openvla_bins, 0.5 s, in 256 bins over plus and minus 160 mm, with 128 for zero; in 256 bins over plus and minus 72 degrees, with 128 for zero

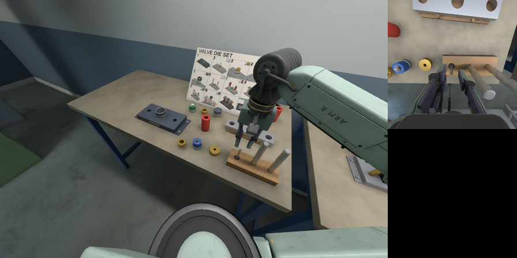R 176 43 449, 1 70 72, 89 32 -32, 26. Base. Head 10 46. Camera 469, 0 -70 -72

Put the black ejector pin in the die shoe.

126 140 138 128 128 128 56 128 128 128 128 128
